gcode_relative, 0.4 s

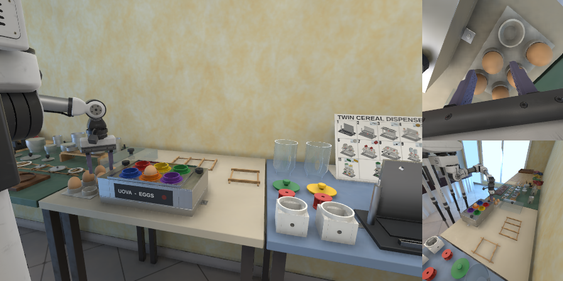R 609 137 74, 0 1 -100, -71 70 1, 57. Base. Camera -29 -446 370, 94 23 -23, 24 -97 1

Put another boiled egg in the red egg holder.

G91 G1 X0.0 Y0.2 Z-23.9 A-0.1 B-0.2 C0.0 S57.1
